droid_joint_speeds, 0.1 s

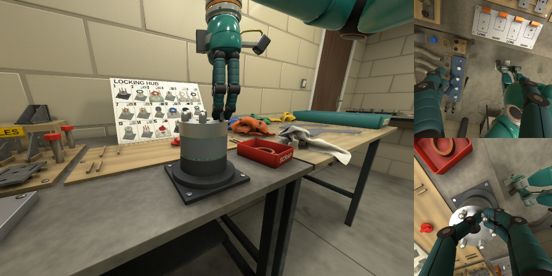R joints 89 88 -49 130 106 -97 -82, 370 -258 999, 1 0 -100, -84 53 -1, 0, tips 0 -9 145, 12 8 146, -12 8 146. L joints 27 135 19 85 -44 114 -72, 339 403 1263, 0 0 -100, 0 -100 0, 126, tips 0 75 145, 12 -74 147, -12 -74 147. Torso joints 434. Base. Head -40 15. Camera 175 -60 1019, 74 -62 -26, -64 -77 0

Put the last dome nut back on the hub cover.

[0.04, 0.03, -0.06, 0.01, 0.01, 0.02, 2.15, 1.00, 0.000, 0.000, 0.000, 0.000, 0.000, 0.000, 0.000, 0.000, 0.000, -0.01, 0.01, 0.00, 0.00, 0.00, 0.00, 0.00, 0.00, 0.000, 0.000, 0.000, 0.000, 0.000, 0.000, 0.000, 0.000, 0.000, 0.000, 0.000, 0.000, 0.00, 0.00, 0.00]
